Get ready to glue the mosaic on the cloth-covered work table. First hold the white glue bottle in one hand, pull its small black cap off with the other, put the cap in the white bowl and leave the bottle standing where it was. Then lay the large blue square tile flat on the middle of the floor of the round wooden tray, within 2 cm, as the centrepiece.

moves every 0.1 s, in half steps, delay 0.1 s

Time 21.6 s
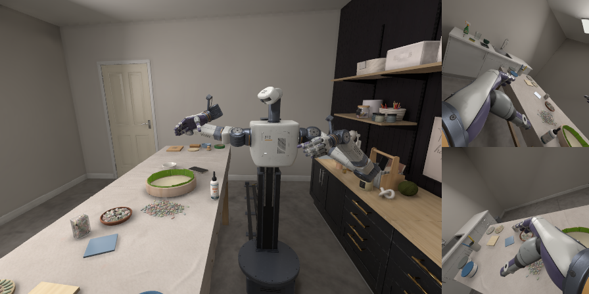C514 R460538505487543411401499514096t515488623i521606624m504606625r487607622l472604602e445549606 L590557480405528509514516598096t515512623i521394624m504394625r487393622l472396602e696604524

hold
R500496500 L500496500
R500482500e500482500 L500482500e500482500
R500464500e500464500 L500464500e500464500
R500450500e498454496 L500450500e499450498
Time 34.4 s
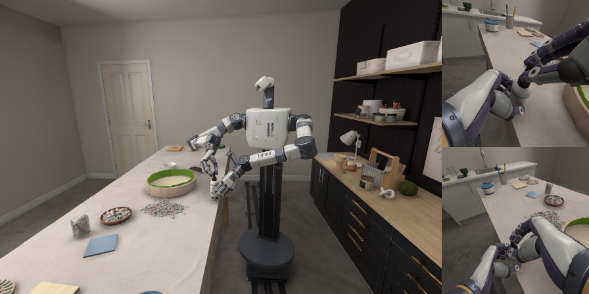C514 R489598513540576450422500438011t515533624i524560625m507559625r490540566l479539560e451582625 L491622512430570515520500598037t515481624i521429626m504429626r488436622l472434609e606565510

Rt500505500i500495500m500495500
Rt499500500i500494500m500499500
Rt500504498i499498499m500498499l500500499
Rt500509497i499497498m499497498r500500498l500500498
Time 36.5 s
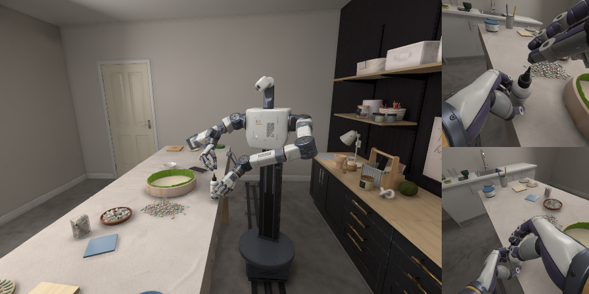C514 R489590513540576450422500438004t515537624i524555625m506556625r490542556l478542551e450579623 L491622512430570515520500598037t515481624i521429626m504429626r488436622l472434609e606565510

hold
R484498518501506502500 Lt501486497i500508498m500506498
R470494540503512501500e485478540 Lt500495499i500503499m500502499
R452492568504518500500e479464569 Lt500501500i500499500m500499500r500499500l500499500
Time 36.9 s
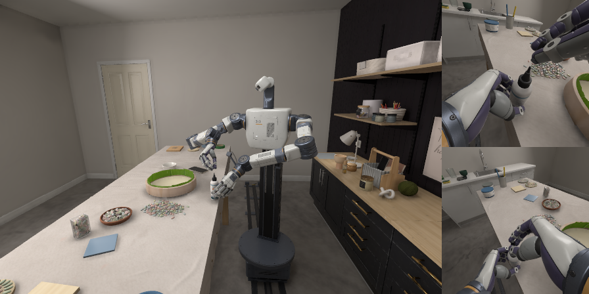C514 R487590515539577449420500440003t515537624i524555625m506556625r490542556l478542551e450579624 L491622512430570515520500598037t515481624i521429626m504429626r488436622l472434609e606565510

R440494582504520498500 Lt500503500i500496500m500496500r500496500l500496500
R447498577506526499500 Lt500504500i500495500m500495500r500494500l500494500
R456502564506530499500 Lt500515500i500483500m500483500r500478500l499478500
R453508565506532499500 L505496498t500524500i500474500m500478501r500468500l500474497
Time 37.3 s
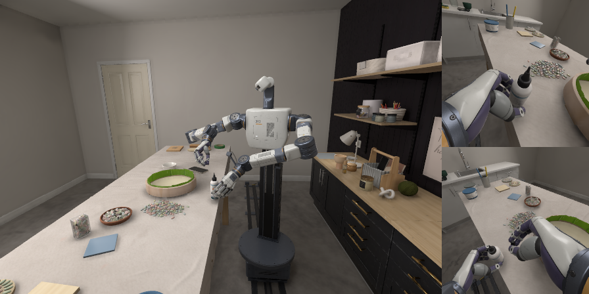C514 R476589531529578445411502455003t515537624i524555625m506556625r490542556l478542551e446571640 L491622512430570515520500598052t515488625i521421626m504421626r488427622l471424610e606565510

R440512580506532499500 L511490495t500523499i500473498m500474500r500467500l500476494
R432514592507532501500 L520480495t500515498m500481499r500479499l502487495
R432512597507532501500 L525474497l501492496
R432512597506532499500 L529470496l500495498
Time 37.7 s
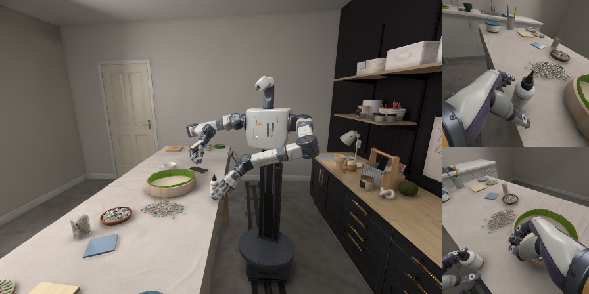C514 R464591545518580443404504474003t515537624i524555625m506556625r490542556l478542551e446563653 L493620511430570515520500598096t515511623i521395624m504395626r488395622l472400605e608564509

R433512594508530499500 L528472494l500496498
R432512592508530499500 L527474492
R430514593508530499500e534398561 L527474492
R429512596506532499500 L527472492
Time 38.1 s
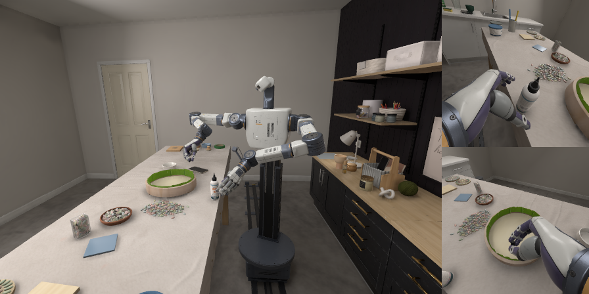C514 R450593564507583445400505495003t515537624i524555625m506556625r490542556l478542551e449542670 L499614510430570515520500598096t515512623i521394624m504393625r488394622l472396602e614560507

R429512596506532499500 L528472494
R431512595507532501500 L529472491
R432512592507530501500 L529474491
R432512592507530501500 L530476489499498498500
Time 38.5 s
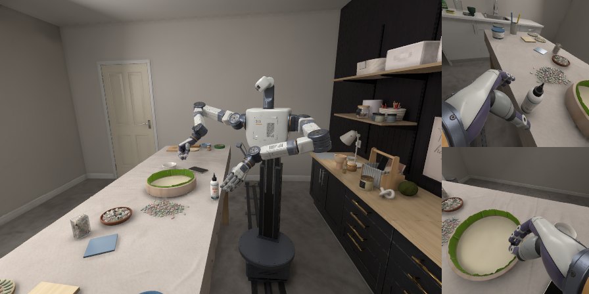C514 R436596583495585448402505517003t515537624i524555625m506556625r490542556l478542551e457525680 L505608508430570515520500598096t515512623i521394624m504393625r488394622l472395602e620556506

R430512593506532499500 L530474489499494498500
R430514593506532499500t502510497i498494498m500494497r500501500 L532472488500488496500
R433512590506532499500 L533470490499484494500
R443512578509534500500 L535468486499480494500e510464498
